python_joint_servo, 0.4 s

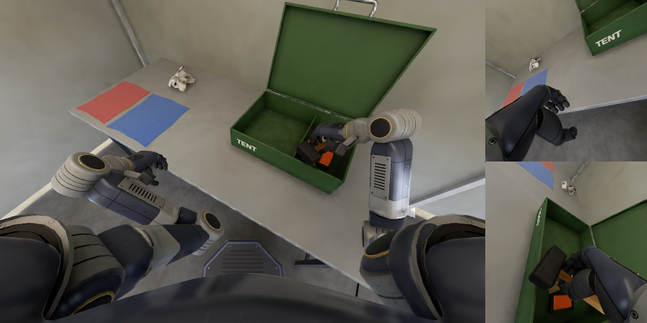R joints 60 39 -47 114 47 -98 -19, 455 -272 190, 5 -11 -99, 86 51 -1, 16, tips 15 35 123, 21 66 125, 3 66 125, -12 66 121, -28 63 110. L joints -35 29 77 132 1 -115 -53, 364 282 160, 0 0 -100, -99 15 0, 43, tips 15 -18 124, 21 -76 125, 4 -76 125, -13 -77 121, -28 -79 110. Torso joints 580. Base. Head 0 57. Camera 103 -1 648, 54 0 -84, 0 -100 0
right.servo_j([1.050, 0.676, -0.827, 1.987, 0.817, -1.713, -0.332])
right.gripper.move(0.016)
right.move_thumb(0.015, 0.035, 0.123)
right.move_index(0.021, 0.066, 0.125)
right.move_middle(0.003, 0.066, 0.125)
right.move_ring(-0.012, 0.066, 0.121)
right.move_little(-0.028, 0.063, 0.110)
left.servo_j([-0.619, 0.501, 1.336, 2.304, 0.024, -2.012, -0.925])
left.gripper.move(0.043)
left.move_thumb(0.015, -0.018, 0.124)
left.move_index(0.021, -0.076, 0.125)
left.move_middle(0.004, -0.076, 0.125)
left.move_ring(-0.013, -0.077, 0.121)
left.move_little(-0.028, -0.079, 0.110)
torso.move(0.580)
base.move(0.000, 0.000, 0.000)
head.move(0.000, 0.996)

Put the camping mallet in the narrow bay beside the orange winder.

right.servo_j([1.083, 0.761, -0.811, 1.783, 1.016, -1.672, -0.673])
right.gripper.move(0.001)
right.move_thumb(0.014, 0.065, 0.109)
right.move_index(0.020, 0.047, 0.119)
right.move_middle(0.004, 0.056, 0.121)
right.move_ring(-0.011, 0.060, 0.119)
left.servo_j([-0.624, 0.498, 1.341, 2.304, 0.027, -2.009, -0.924])
left.move_index(0.021, -0.075, 0.125)
left.move_little(-0.027, -0.078, 0.110)
head.move(0.003, 0.994)
